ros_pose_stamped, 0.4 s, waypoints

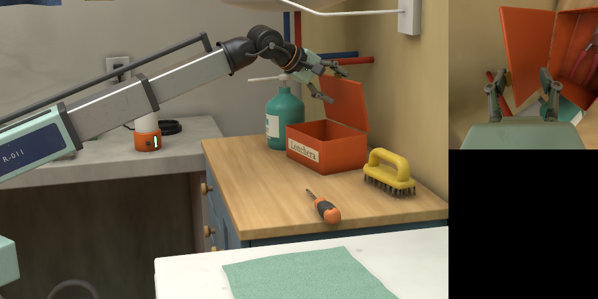R 857 -487 187, 75 -37 -55, -50 25 -83, 62. Base. Camera -483 -1315 483, 71 64 -28, 66 -75 -5
pose: {position: {x: 0.8575, y: -0.4873, z: 0.1865}, orientation: {x: -0.466, y: 0.749, z: -0.401, w: 0.249}}
gripper: {position: 0.0622}
base: {forward: 0.0000, left: 0.0000, turn_left: 0.000}

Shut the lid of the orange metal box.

pose: {position: {x: 0.7868, y: -0.4518, z: 0.1359}, orientation: {x: -0.466, y: 0.750, z: -0.399, w: 0.248}}
gripper: {position: 0.0620}
base: {forward: 0.0001, left: 0.0000, turn_left: 0.000}
